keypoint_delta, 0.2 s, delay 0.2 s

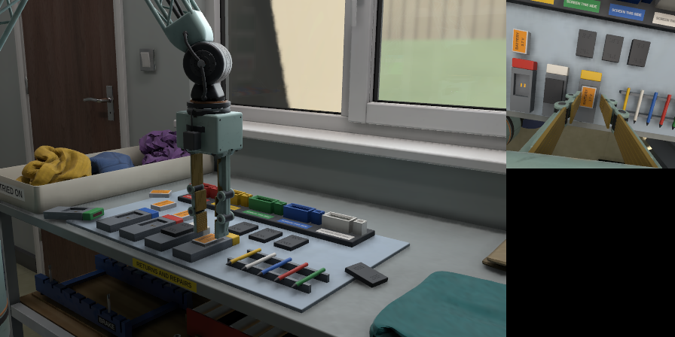R -91 369 1106, 0 100 0, 78 0 -63, 50. Base. Camera 439, 0 22 98, 100 0 0

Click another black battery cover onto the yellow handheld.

R593493458472496491513502525
